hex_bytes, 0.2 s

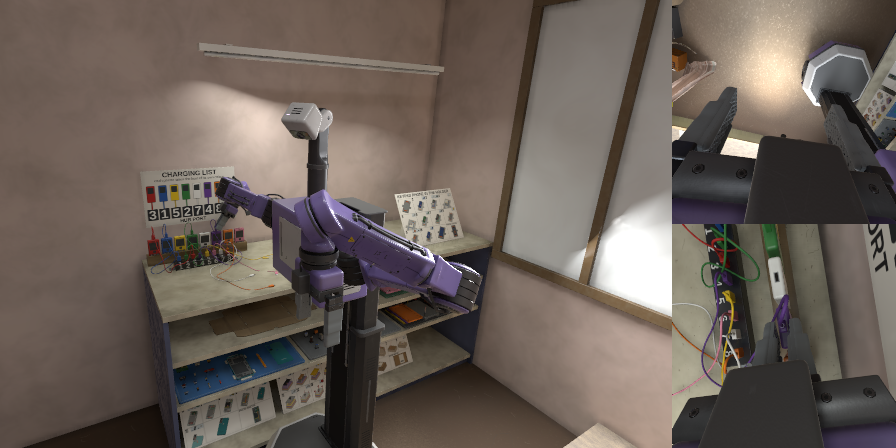R -544 616 1831, -49 82 -29, -52 0 86, 13. L -21 403 651, 0 100 0, -53 0 85, 94. Base. Camera 753, 1 30 95, 100 -4 0

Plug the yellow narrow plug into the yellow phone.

80980474B800800800C72800800800800800800000800800800
